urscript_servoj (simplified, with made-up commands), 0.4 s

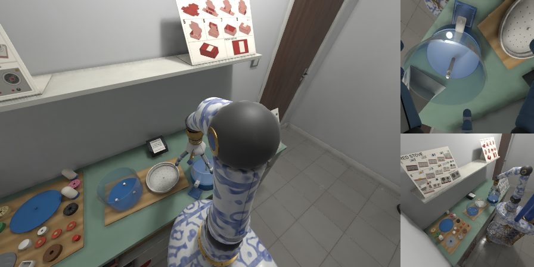R joints 25 1 12 130 -1 49 -28, 366 -73 1056, 1 -1 -100, 96 28 1, 142, tips 0 -100 135, 86 50 136, -86 50 135. Torso joints 593. Base. Camera 12 110 1622, 63 -36 -69, -50 -87 0
servoj([0.4402, 0.0167, 0.2133, 2.2621, -0.0161, 0.8516, -0.4963])
rq_move(0)
set_thumb([0.000, -0.100, 0.135])
set_index([0.086, 0.050, 0.136])
set_middle([-0.086, 0.050, 0.135])
set_torso([0.593])
set_base([0.000, 0.000, 0.0000])

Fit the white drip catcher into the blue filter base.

servoj([0.3541, -0.0023, 0.2859, 2.2768, 0.0052, 0.8569, -0.3274])
set_thumb([0.000, -0.096, 0.137])
set_index([0.082, 0.047, 0.139])
set_middle([-0.083, 0.047, 0.137])
